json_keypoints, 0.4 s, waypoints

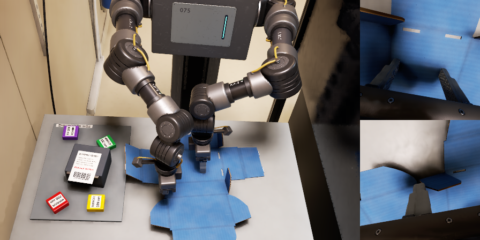R 644 -79 62, 2 0 -100, -98 -18 -2, 0. L 486 37 16, -1 9 -100, 100 8 0, 75. Base. Camera 1313 -53 1191, -65 0 -76, -6 100 5
{"right": {"points": [641.8, -79.5, 181.6, 653.9, -77.5, 61.9, 634.2, -81.0, 61.5]}, "left": {"points": [486.8, 25.8, 135.2, 533.4, 40.3, 15.7, 438.4, 32.8, 15.7]}, "base": [0.0, 0.0, 0.000]}

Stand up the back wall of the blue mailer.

{"right": {"points": [590.0, -88.7, 197.5, 620.1, -83.2, 81.0, 600.4, -86.8, 77.5]}, "left": {"points": [487.6, 26.4, 128.1, 534.3, 41.8, 8.6, 439.1, 33.9, 8.6]}}
